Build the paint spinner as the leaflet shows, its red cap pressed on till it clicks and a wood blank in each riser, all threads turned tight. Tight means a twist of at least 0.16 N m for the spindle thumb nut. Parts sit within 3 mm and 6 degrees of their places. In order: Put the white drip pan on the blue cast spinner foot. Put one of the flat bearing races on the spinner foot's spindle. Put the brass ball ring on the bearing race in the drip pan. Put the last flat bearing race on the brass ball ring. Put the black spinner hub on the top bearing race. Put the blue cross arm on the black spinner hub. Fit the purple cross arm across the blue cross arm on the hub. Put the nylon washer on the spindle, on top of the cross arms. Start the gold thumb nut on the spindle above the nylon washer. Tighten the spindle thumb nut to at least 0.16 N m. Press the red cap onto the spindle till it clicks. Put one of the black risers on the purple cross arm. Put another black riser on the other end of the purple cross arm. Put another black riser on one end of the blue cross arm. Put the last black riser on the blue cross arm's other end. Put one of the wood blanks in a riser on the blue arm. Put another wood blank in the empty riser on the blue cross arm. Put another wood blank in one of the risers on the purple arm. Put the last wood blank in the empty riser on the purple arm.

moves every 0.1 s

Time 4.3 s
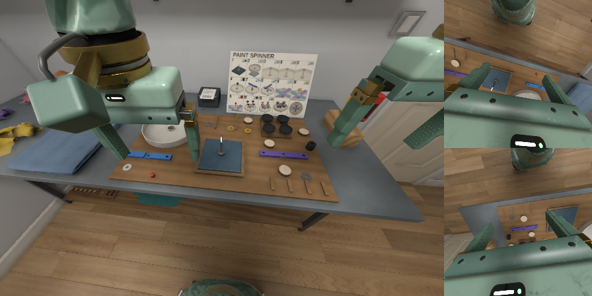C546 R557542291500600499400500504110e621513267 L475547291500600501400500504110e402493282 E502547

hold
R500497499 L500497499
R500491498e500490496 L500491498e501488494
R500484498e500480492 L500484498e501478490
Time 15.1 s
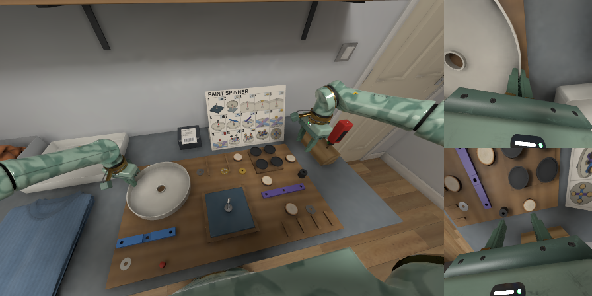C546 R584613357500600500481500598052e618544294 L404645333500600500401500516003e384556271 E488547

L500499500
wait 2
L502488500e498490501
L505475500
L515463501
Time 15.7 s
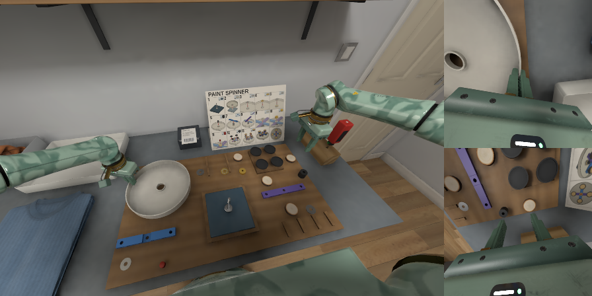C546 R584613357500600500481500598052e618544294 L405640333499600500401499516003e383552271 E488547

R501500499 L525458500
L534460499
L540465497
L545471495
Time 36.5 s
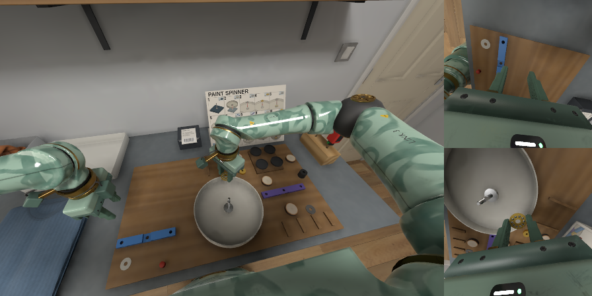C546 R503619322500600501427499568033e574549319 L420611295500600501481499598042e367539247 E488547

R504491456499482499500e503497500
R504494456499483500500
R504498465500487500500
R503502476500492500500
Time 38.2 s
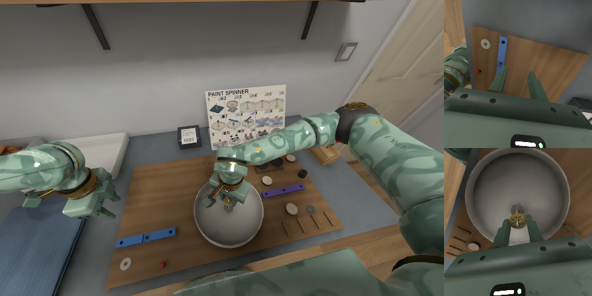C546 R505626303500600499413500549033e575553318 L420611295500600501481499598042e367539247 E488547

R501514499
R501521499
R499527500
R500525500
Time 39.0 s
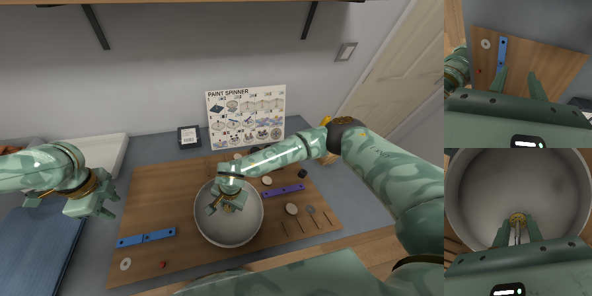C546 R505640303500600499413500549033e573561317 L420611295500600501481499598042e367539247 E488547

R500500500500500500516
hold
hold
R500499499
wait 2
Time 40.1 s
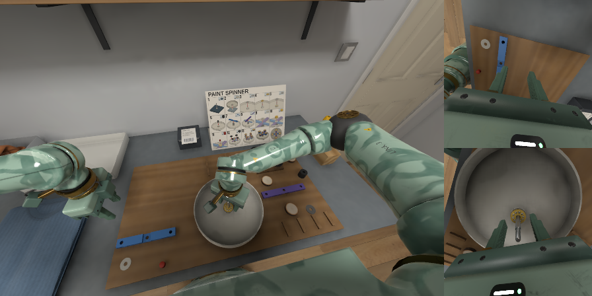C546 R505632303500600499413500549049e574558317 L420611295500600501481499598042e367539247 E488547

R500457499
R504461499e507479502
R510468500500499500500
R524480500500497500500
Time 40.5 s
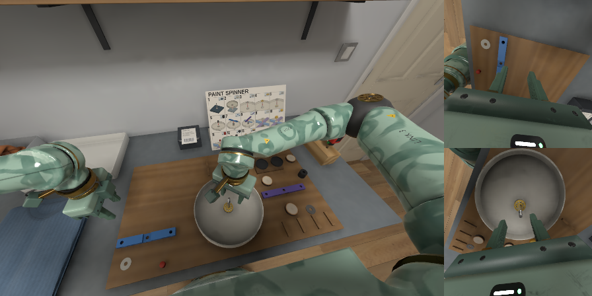C546 R509616303499600499412500548049e578548318 L420611295501600501481499598042e367539247 E488547

R538491499500495500503
R547500499500494499500
R551506500499494499500
R552510500499494500500
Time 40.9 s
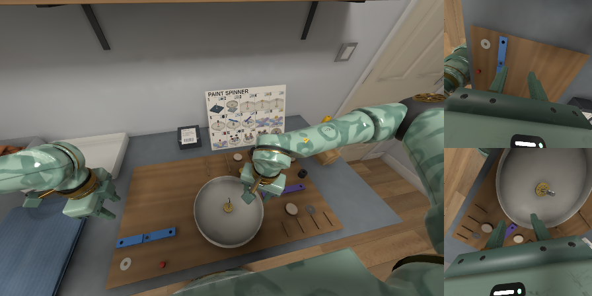C546 R529617303499600499408500540052e597544311 L420611295501600501481499598042e367539247 E488547

R552513499500493499500
R551515499500493499500
R550516500500494499500
R550518500500494499500
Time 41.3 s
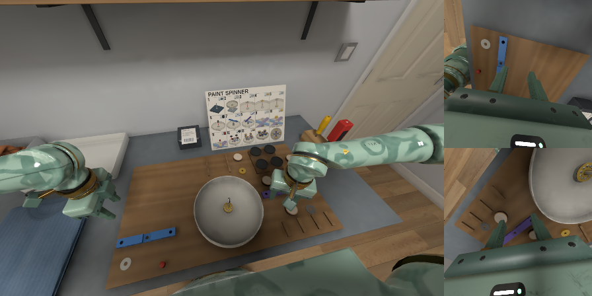C546 R552624303499600499405500530052e618544294 L420611295501600501481499598042e367539247 E488547

R550519500500494499500
R550519500500494500500
R548520500500494500500
R546521500500495499500
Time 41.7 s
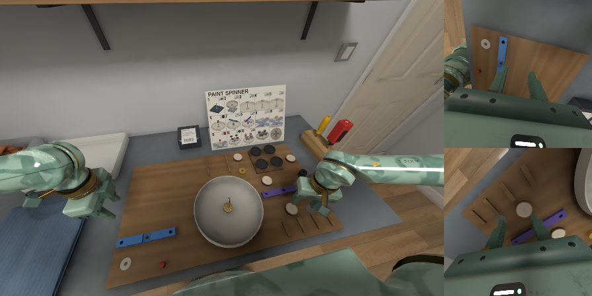C546 R574633303499600498402499521052e630544274 L420611295501600501481499598042e367539247 E488547

R543521500500495499500
R533518500501496499500
R520514499
R510508500500499500500
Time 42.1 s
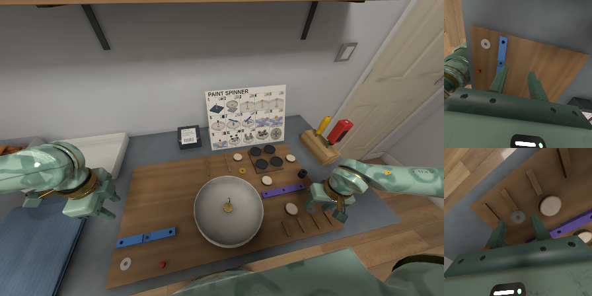C546 R586641303500600499401500516052e633544266 L420611295500600501481499598042e367539247 E488547

hold
hold
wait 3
R499499500
hold
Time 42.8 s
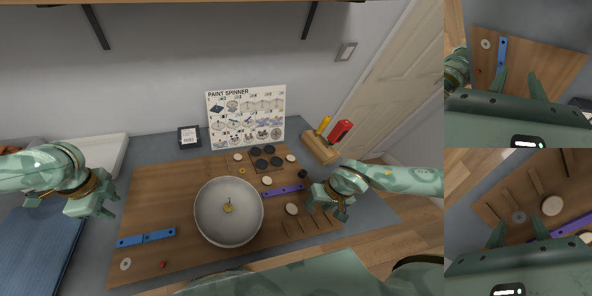C546 R587641303500600499401500516052e633544266 L420611295500600501481499598042e367539247 E488547

hold
hold
R500508503
R500516505
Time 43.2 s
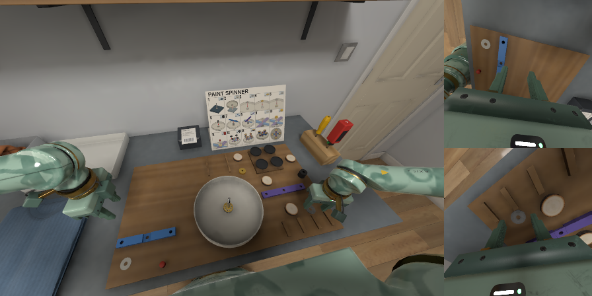C546 R586643304500600499401500516052e633545267 L420611295500600501481499598042e367539247 E488547

R501517503
R501514501
R500509499
R500506499
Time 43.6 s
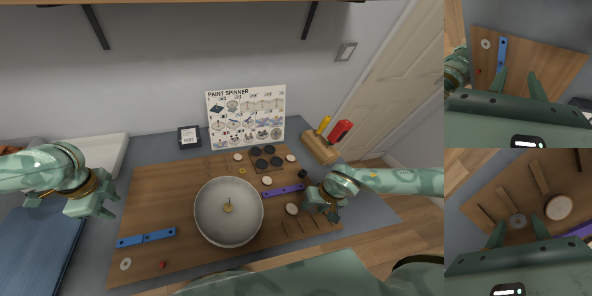C546 R587649304500600499401500516052e631546271 L420611295500600501481499598042e367539247 E488547

R500503500
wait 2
R500501500
R500500500500500500497
R500500500500500500496
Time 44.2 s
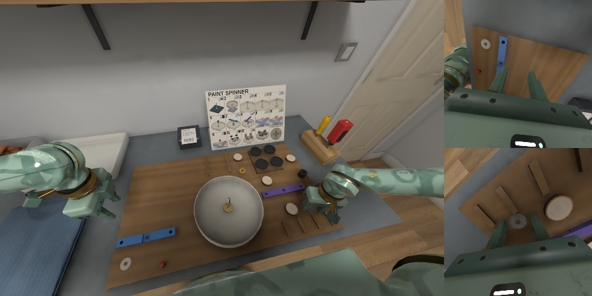C546 R587649304500600499401500516048e631547271 L420611295500600501481499598042e367539247 E488547

hold
R500500500500500500497
hold
R500500500500500500497
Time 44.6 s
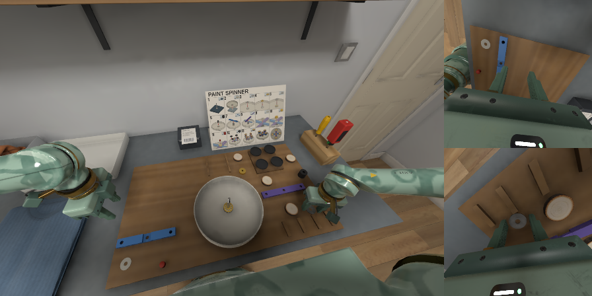C546 R587649304500600499401500516045e631547271 L420611295500600501481499598042e367539247 E488547

hold
R500500500500500500497
hold
R500500500500500500497
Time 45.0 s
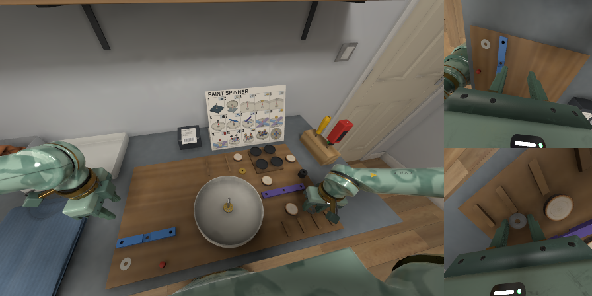C546 R587649304500600499401500516036e631547271 L420611295500600501481499598042e367539247 E488547

hold
R500500499500500500497
hold
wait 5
R501500500
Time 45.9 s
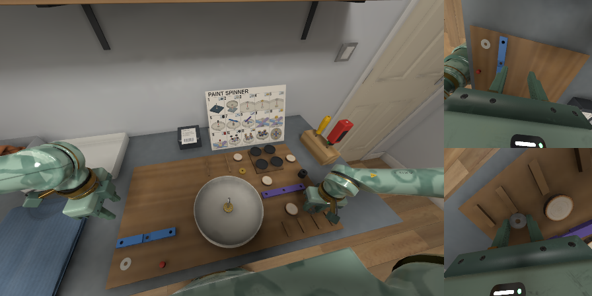C546 R587649304500600499401500516034e631547271 L420611295500600501481499598042e367539247 E488547

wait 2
R500500499
hold
R500499500500500500490
R498491500500500500490
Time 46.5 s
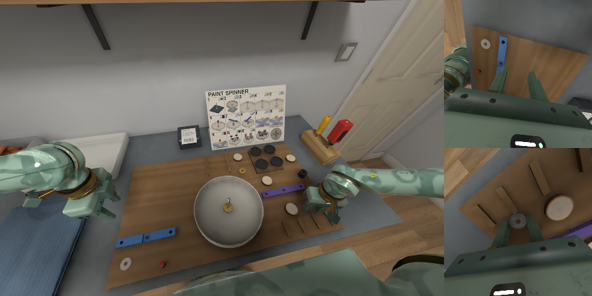C546 R587649304500600499401500516034e631547271 L420611295500600501481499598042e367539247 E488547

R493481499500500500490
R480475499
R467473499
R458474499
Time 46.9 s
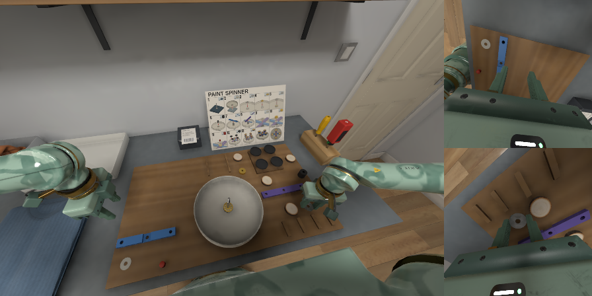C546 R578639304500600499401500516034e631545272 L420611295500600501481499598042e367539247 E488547

R453476499
R451478500
R450479499
R450481499
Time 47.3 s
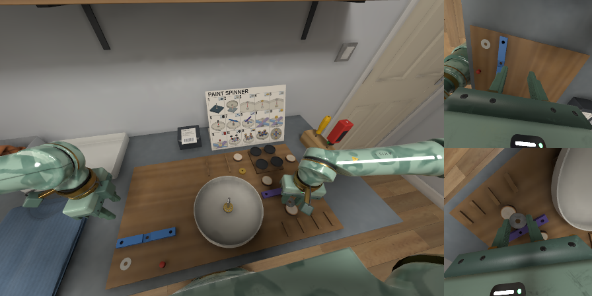C546 R559630304500600499401500516034e622546288 L420611295500600501481499598042e367539247 E488547

R449482499
R449482499
R449483499
R448485499
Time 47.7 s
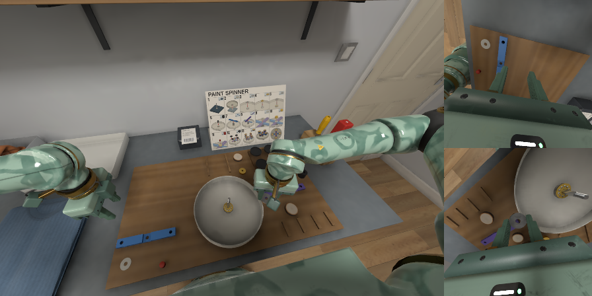C546 R534621304501600499401501516034e604547306 L420611295500600501481499598042e367539247 E488547

R447487499
R449490499
R452493499
R465500499
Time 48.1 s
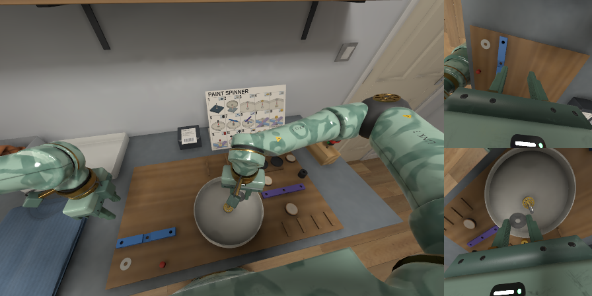C546 R511616303501600498401501516034e581547317 L420611295500600501481499598042e367539247 E488547

R478506500
R491505500
hold
hold
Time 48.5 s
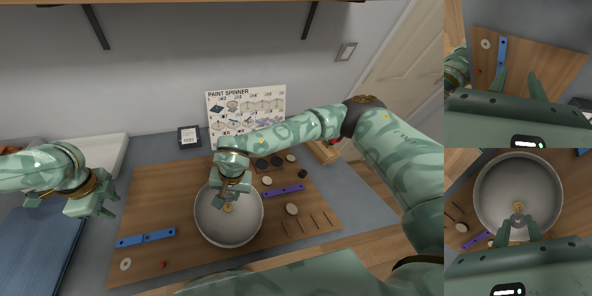C546 R505618303500600499401500516034e575549318 L420611295500600501481499598042e367539247 E488547

R500500500
hold
R500504500
R500508500
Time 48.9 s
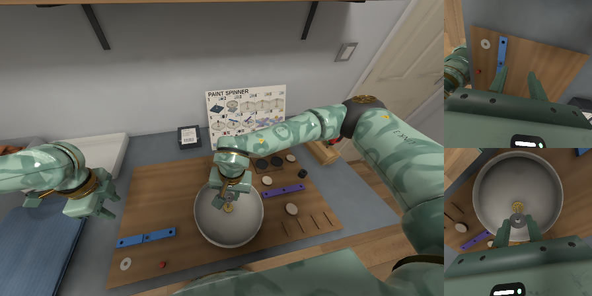C546 R505619303500600499401500516034e575550318 L420611295500600501481499598042e367539247 E488547

R500511500
R500512500
R500514500
R501515500
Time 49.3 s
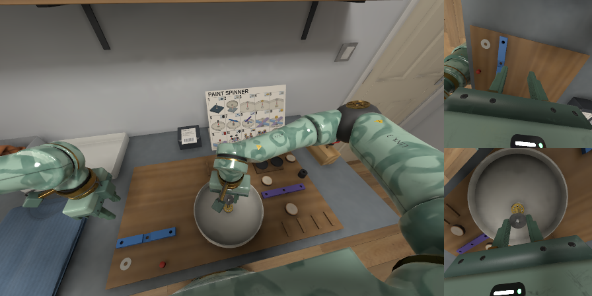C546 R505625304500600498401500516034e575553318 L420611295500600501481499598042e367539247 E488547

R501514500
R500514499
R500520500
R500525500501500500490
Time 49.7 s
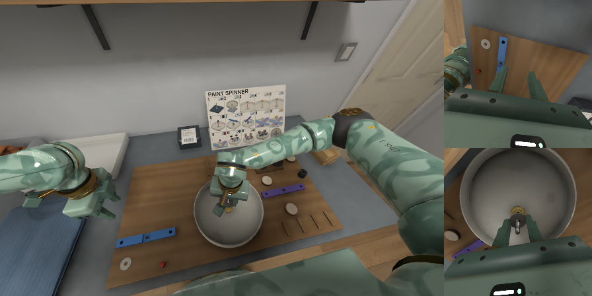C546 R505632304500600499401500516032e574557317 L420611295500600501481499598042e367539247 E488547

R500521500500500500490
R500513500500500500490
R500506500
hold
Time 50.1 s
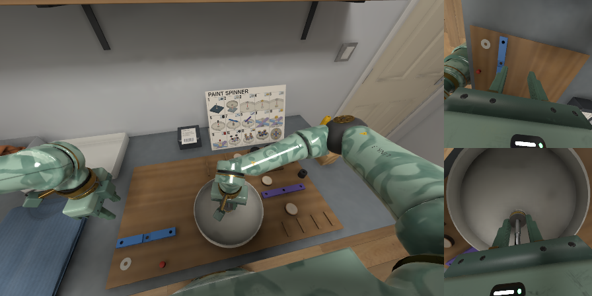C546 R505638304500600499401500516032e573561317 L420611295500600501481499598042e367539247 E488547

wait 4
R500501500
R500500500500500500500
hold
R500500500500500500518
